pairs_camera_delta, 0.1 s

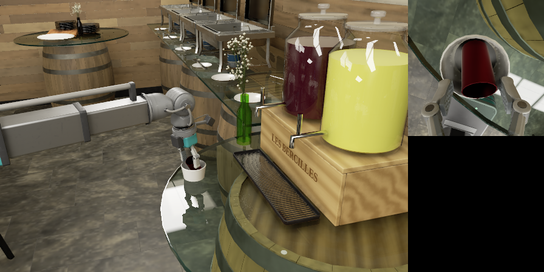R -41 76 1116, 13 87 48, 66 28 -69, 48. Camera 574, -3 -91 -40

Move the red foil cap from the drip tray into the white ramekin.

position x=-1 y=-2 z=+0 rotation rx=+2.6 ry=+1.4 rz=-2.2 grip=+22
